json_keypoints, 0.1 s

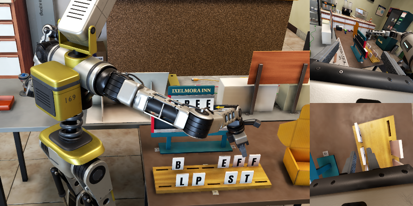R 460 -527 899, 28 -24 -93, -65 -76 0, 28. L 269 241 1222, 38 -92 -7, -92 -39 8, 110. Base. Camera -680 -1042 1804, 64 58 -50, 68 -73 4
{"right": {"points": [426.0, -498.3, 1011.0, 475.3, -508.9, 899.5, 444.0, -545.0, 899.3]}, "left": {"points": [223.5, 351.9, 1230.5, 209.8, 216.2, 1227.5, 329.2, 266.6, 1217.0]}, "base": [0.0, 0.0, 0.000]}

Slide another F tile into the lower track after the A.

{"right": {"points": [426.1, -498.3, 1006.0, 475.3, -508.9, 894.5, 444.1, -545.0, 894.3]}, "left": {"points": [223.7, 352.0, 1230.5, 210.0, 216.3, 1227.5, 329.4, 266.6, 1217.0]}}
